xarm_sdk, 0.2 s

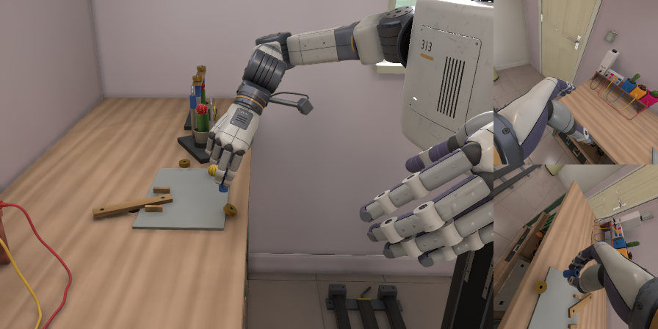R 489 -121 110, 32 -15 -94, 46 89 1, 11, tips 15 33 124, 24 59 126, 7 59 125, -10 41 57, -22 41 52. L 431 368 325, 53 -58 -62, -73 -68 1, 96, tips 15 12 123, 21 -106 124, 4 -106 125, -13 -107 122, -28 -104 102. Base. Camera 650 684 513, -22 -88 -42, -97 25 0
right.set_servo_cartesian([488.8, -120.6, 110.3, 179.2, 20.6, 152.3])
right.set_gripper_position(93)
right.move_thumb(15.2, 33.5, 124.5)
right.move_index(23.7, 58.8, 125.9)
right.move_middle(6.5, 59.2, 125.3)
right.move_ring(-10.0, 41.3, 56.6)
right.move_little(-21.9, 41.5, 51.7)
left.set_servo_cartesian([431.3, 367.6, 325.2, 179.1, -51.8, -46.4])
left.set_gripper_position(850)
left.move_thumb(15.0, 12.0, 123.1)
left.move_index(21.1, -105.7, 124.2)
left.move_middle(4.0, -106.2, 125.3)
left.move_ring(-12.6, -106.9, 121.5)
left.move_little(-28.2, -104.4, 102.2)
base.move(0.0, 0.0, 0.0)

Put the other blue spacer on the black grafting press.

right.set_servo_cartesian([483.5, -168.2, 141.7, 178.9, 19.6, 145.4])
right.set_gripper_position(0)
right.move_thumb(16.7, 44.9, 121.0)
right.move_index(22.3, 51.9, 123.8)
right.move_middle(6.3, 54.4, 123.3)
right.move_ring(-10.0, 42.4, 56.1)
right.move_little(-21.5, 41.5, 51.5)
left.set_servo_cartesian([431.3, 367.4, 325.4, 179.1, -51.8, -46.4])
base.move(0.0, -0.1, 0.0)
